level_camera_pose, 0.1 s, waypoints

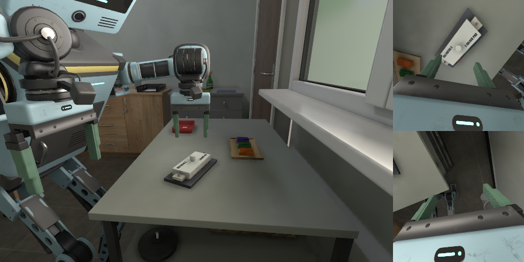R -226 166 317, 0 100 0, -29 0 -96, 110. L -19 198 589, 0 100 0, -100 0 3, 76. Base. Camera 320, 0 31 95, 100 2 0
R443542329500600500471500404110 L495550397500600500400500503076 B500500500

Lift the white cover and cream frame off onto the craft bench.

L496559394500600500410500543076
